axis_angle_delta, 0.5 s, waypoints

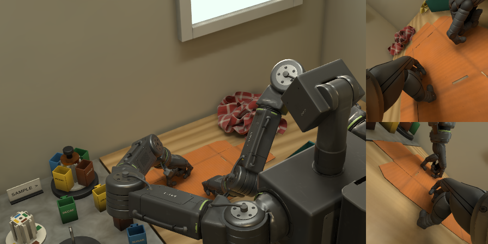R 428 38 2, 17 0 -98, 98 0 17, 28, tips 13 12 90, 13 68 91, 5 37 62, -8 34 56, -18 33 50. L 564 67 -1, 1 -1 -100, -14 99 -1, 17, tips 14 -18 90, 14 -60 91, 5 -37 62, -8 -34 56, -18 -33 50. Base. Camera -640 782 1186, 70 -43 -57, -55 -83 -5

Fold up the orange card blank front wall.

right position: 1.5 -0.1 -0.2; rotation: 0.52 -0.55 -0.65 0.1; gripper: 2.8; thumb: 0.0 0.0 0.0; index: 0.0 0.0 0.0; middle: 0.0 0.0 -0.1; ring: 0.0 0.0 -0.1; little: 0.1 0.0 0.0
left position: -0.1 0.0 -1.3; rotation: 0.61 0.77 -0.17 0.5; gripper: 2.8; thumb: 0.1 0.4 0.3; index: -0.3 -1.2 0.5; middle: 0.0 0.0 0.0; ring: 0.0 0.0 0.0; little: 0.0 0.0 0.0
base: 0.0 0.0 0.0
